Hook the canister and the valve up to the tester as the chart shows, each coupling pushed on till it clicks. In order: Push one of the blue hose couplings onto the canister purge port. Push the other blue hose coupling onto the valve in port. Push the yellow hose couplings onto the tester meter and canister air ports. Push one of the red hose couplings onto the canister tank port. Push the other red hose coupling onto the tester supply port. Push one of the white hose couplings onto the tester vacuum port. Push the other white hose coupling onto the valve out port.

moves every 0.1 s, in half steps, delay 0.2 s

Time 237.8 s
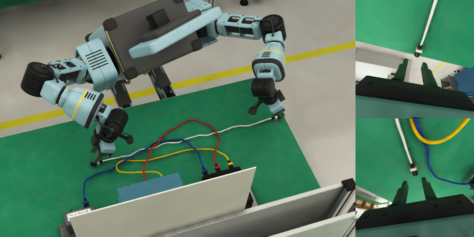C556 R426917491455588487528500404035e383849528 L606917545545588514469500595036e599871612

R499498503
R500496504
hold
hold
R502516499499498498500 L499518503500502500500
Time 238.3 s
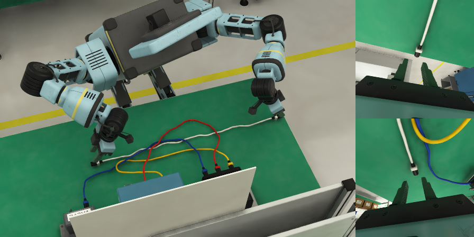C556 R426917491455588487528500404035e382849528 L606917545545588514469500595036e599871612

R504534498499496498500 L498538505500504500500
R504542498500496500500 L498548505e507512506
R502542499500496500500 L497546503501502502500
R500532500 L499534503
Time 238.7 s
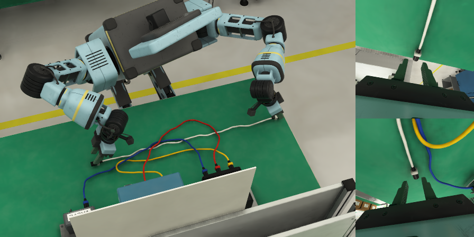C556 R427923491456588486530500405035e383851527 L605924546545588514471500596036e600874613

R501522502 L500524500
L500512500
L500504500
R500500500
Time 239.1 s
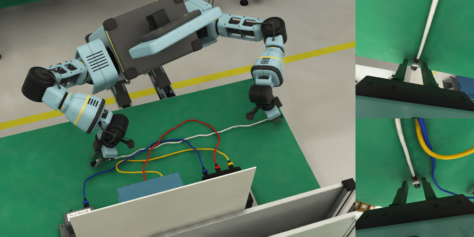C556 R427928491456588485531500405035e383852525 L605929546544589514471499596036e601876613

R500500500500500500464 L500500500500500500464
hold
hold
hold
hold
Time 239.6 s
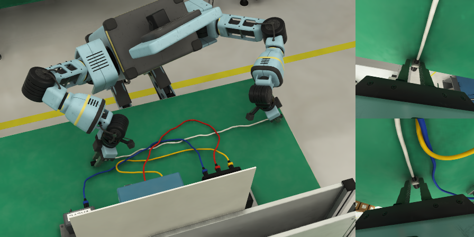C556 R427928491456588485531499405018e383852525 L605929546544589514471499596019e601876613

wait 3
R501494497500492500500 L493474503499506498500
R501486497500480500500 L483450506500512500500
R501478497500474500500 L461442516500518500500
R503474497500470500500 L438446524500522500500
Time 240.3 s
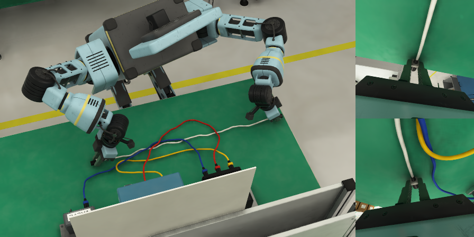C556 R427928491456588484534500406017e383852525 L605928546545588513473500596018e601875614

R503474497500466500500 L425456528500522500500
R503474497500466500500 L417468529500520500500
R503476497500468500500 L416478532500522500500
R503476497500468500500 L413484531501522502500e490476502
